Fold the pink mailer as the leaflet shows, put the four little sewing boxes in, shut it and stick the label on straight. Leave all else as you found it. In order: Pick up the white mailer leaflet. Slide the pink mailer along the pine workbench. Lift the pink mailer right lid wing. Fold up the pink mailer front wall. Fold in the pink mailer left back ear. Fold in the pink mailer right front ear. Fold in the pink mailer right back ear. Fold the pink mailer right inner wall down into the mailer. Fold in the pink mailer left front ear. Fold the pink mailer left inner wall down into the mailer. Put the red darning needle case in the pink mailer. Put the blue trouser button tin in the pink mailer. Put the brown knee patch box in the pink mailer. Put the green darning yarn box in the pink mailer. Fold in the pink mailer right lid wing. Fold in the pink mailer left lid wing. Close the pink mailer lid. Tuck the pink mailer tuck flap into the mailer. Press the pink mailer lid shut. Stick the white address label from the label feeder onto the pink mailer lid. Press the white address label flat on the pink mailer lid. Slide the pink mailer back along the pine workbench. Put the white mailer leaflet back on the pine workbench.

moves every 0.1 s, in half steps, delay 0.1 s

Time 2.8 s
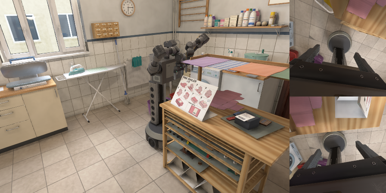C523 R584636676500600500426500433110e533560639 L625634731500600500426500433110e673550772

hold
R487500482e476498498
R466500455e444504489
R449498435e422512479
R443500432e431536467
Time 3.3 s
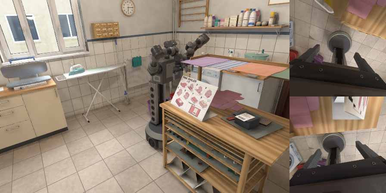C523 R577636667501600500426501433110e524561637 L625634731500600500426500433110e673550772

R458502448e458546465
R480502475e486532476
hold
hold
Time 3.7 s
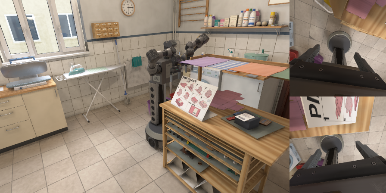C523 R574636661501600501426501433110e518567633 L625634731500600500426500433110e673550772

hold
hold
hold
R497500495500516500500e490494506
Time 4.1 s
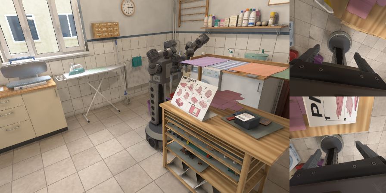C523 R573636661500600500426501433110e518567633 L625634731500600500426500433110e673550772

R495500491500532500500e481486511
R493498488500540500500e476482514
R492498486500540500500e479480515
R492500486500538500500e479480515
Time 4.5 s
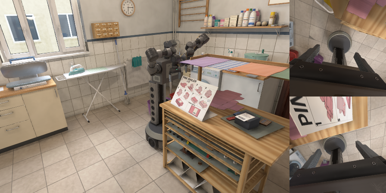C523 R572636659500600500412500453110e514563635 L625634731500600500426500433110e673550772

R495500487499538498500e479480515
R495500487499540498500e480482517
R493500488500540500500e482482517
R493498488500538500500e482482517
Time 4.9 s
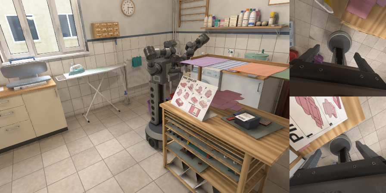C523 R570636656500600500402500483110e510560638 L625634731500600500426500433110e673550772

R494498485500536500500e485482518
R498500485500524500500e493488511
R503500486
R508500486
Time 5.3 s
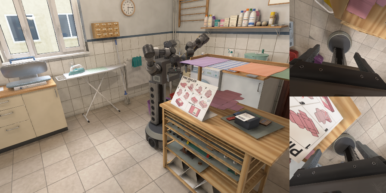C523 R570636654500600500400500497110e509557641 L625634731500600500426500433110e673550772

R510500485
R510500485
R508500486
R504500491
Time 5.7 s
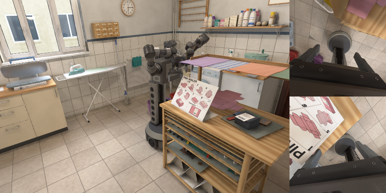C523 R572636651500600500400500496110e510558640 L625634731500600500426500433110e673550772

hold
hold
R500500500
B494500502
B483500504
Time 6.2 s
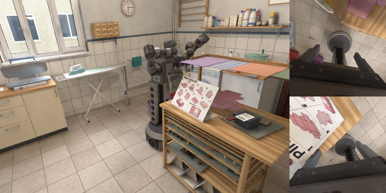C523 R572636650500600500400500496110e510558640 L625634731500600500426500433110e672550773

B471500508
B460500511
B450499514
B442499516
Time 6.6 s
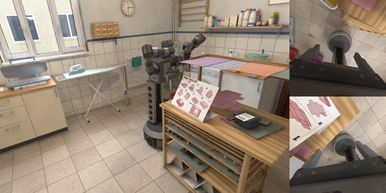C523 R565636663500600500400500493110e503558651 L615634745500600500428500431110e662550787

B436499517
B433499517
B432499518
B431499518
